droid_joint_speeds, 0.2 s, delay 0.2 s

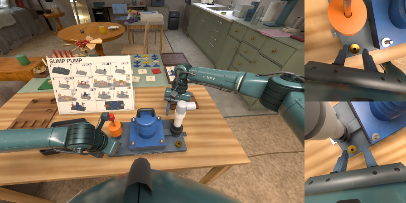R joints 79 29 -93 74 -79 85 60, 490 -134 85, -27 16 -95, 30 95 7, 40. L joints 69 51 -99 131 -135 69 -119, 358 130 57, 30 -17 -94, -46 -89 1, 40. Torso joints 435. Base. Camera 111 -6 546, 71 -6 -70, -8 -100 0

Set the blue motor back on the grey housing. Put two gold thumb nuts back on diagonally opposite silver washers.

[-0.08, 0.02, -0.03, -0.05, 0.01, -0.06, 0.21, 0.63, 0.00, 0.00, 0.00, 0.00, 0.00, 0.00, 0.00, 0.64, 0.000, 0.000, 0.000, 0.00]
